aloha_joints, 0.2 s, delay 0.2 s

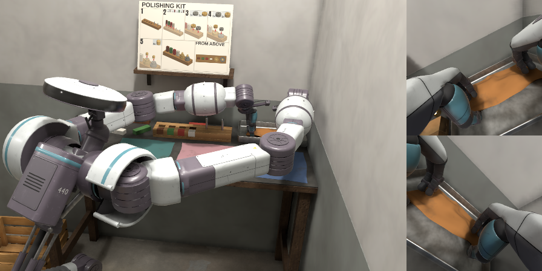R joints -43 138 92 58 88 -56 -12, 1059 -379 834, 10 -14 -98, 90 43 3, 36, tips 21 30 154, 30 86 155, 6 86 155. L joints 135 -3 -84 58 50 -86 88, 983 -206 831, 9 -11 -99, -90 -43 -3, 39, tips 21 -28 153, 30 -88 154, 5 -88 155. Torso joints 169. Base. Camera -566 -870 1582, 77 47 -43, 53 -85 3
[2.348, -0.049, -1.461, 1.009, 0.880, -1.509, 1.529, 0.33, 0.021, -0.028, 0.153, 0.030, -0.088, 0.154, 0.005, -0.088, 0.155, -0.752, 2.414, 1.606, 1.004, 1.538, -0.984, -0.208, 0.30, 0.021, 0.030, 0.154, 0.030, 0.086, 0.155, 0.006, 0.086, 0.155, 0.169, 0.000, 0.000, 0.000]

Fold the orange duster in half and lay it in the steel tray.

[2.344, -0.048, -1.461, 1.012, 0.878, -1.508, 1.532, 0.33, 0.021, -0.028, 0.153, 0.030, -0.088, 0.154, 0.005, -0.088, 0.155, -0.756, 2.413, 1.603, 1.006, 1.538, -0.979, -0.207, 0.30, 0.021, 0.030, 0.154, 0.030, 0.086, 0.155, 0.006, 0.086, 0.155, 0.169, 0.000, 0.000, 0.000]
